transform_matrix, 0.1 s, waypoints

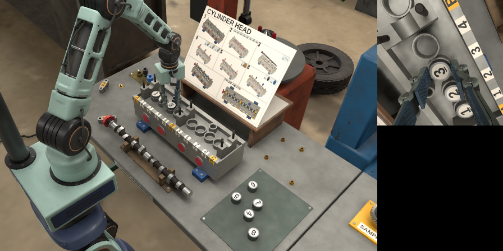R 492 123 154, 0 0 -100, -97 24 0, 38. Base. Camera -175 -737 1120, 47 53 -71, 75 -66 0
matrix: -0.242 -0.970 -0.001 0.492 -0.970 0.242 0.001 0.123 -0.001 0.002 -1.000 0.154; gripper: 0.038
base: 0.000 0.000 0.000

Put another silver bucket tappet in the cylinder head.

matrix: -0.242 -0.970 -0.001 0.492 -0.970 0.242 0.001 0.123 -0.001 0.001 -1.000 0.154; gripper: 0.044
